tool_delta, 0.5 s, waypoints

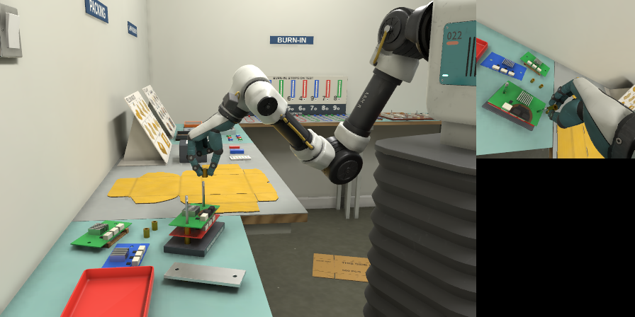R -76 240 925, 0 100 1, -97 0 24, 7, tips 15 35 124, 23 57 125, 6 56 125, -10 41 60, -22 40 54. Base. Camera 1190, 0 22 97, 100 0 0

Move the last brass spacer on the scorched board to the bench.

R446480549500501499493t501503499i500498499m500499500r500500500l501500501 B500500500
